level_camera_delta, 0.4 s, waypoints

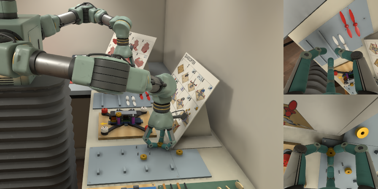R 77 571 922, 0 100 0, -23 0 -97, 18, tips 0 -17 131, 15 8 131, -15 8 131. L -87 442 1401, 0 100 0, 100 0 7, 25, tips 0 21 147, 18 -10 147, -18 -10 146. Base. Camera 572, 1 37 93, 100 -2 0

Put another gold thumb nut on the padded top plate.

R492473514500481500485t500506497i492495494m509496494 L500500500500500500501t500500500i500500499m500500500 B500500500
